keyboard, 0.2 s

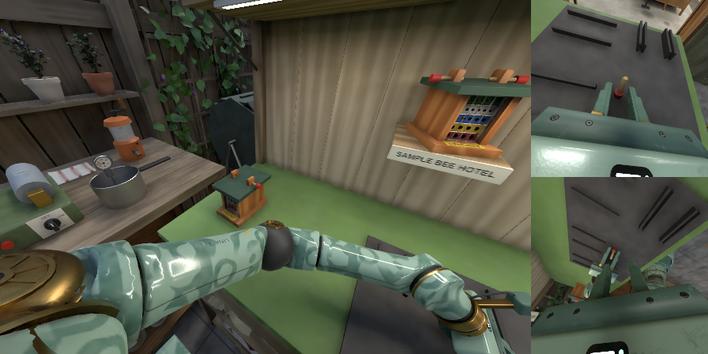R 552 298 -14, -40 88 26, 5 31 -95, 30. L 437 455 64, 69 57 -45, -55 0 -84, 27. Base. Head 34 34. Camera 1341, 0 57 82, 100 0 0

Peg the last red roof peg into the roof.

L> x27
